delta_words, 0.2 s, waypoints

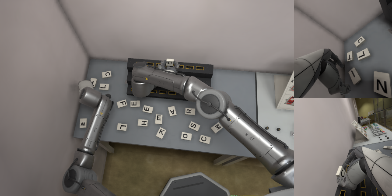R 49 1059 576, 10 55 83, 99 0 -12, 17, tips 15 28 134, 16 74 135, 7 49 68, -12 46 60. L -372 1177 465, -25 96 -8, 31 0 -95, 37, tips 13 -14 134, 17 -87 136, 7 -47 80, -11 -43 71. Base. Camera 2088, -5 94 35, 100 6 0

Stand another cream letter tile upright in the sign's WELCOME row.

R left 1 down 6 tipaway 0 close 16t502509498i500492498m500500500r500500500 L right 6 down 19 away 2 tipaway 0 open 1t500500500i500500500m500499499r500500499 B500500500
